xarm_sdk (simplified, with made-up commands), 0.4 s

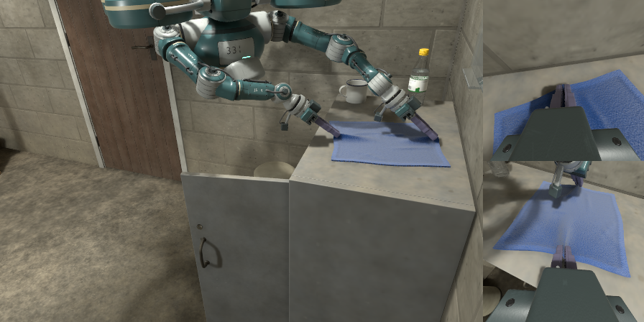R 353 245 928, 33 71 -62, 91 -42 0, 4. L 514 492 929, 57 50 -65, 66 -75 0, 4. Camera 1237 -397 1435, -82 29 -49, 36 93 -7
right.set_servo_cartesian([352.7, 245.1, 928.4, 179.8, -51.4, 65.3])
right.set_gripper_position(44)
left.set_servo_cartesian([514.3, 491.7, 928.8, 180.0, -49.8, 41.3])
left.set_gripper_position(46)

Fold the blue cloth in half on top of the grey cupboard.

right.set_servo_cartesian([385.7, 225.7, 1002.0, 168.5, -48.8, 74.0])
right.set_gripper_position(61)
left.set_servo_cartesian([502.8, 487.8, 1001.9, 171.1, -49.0, 52.6])
left.set_gripper_position(62)
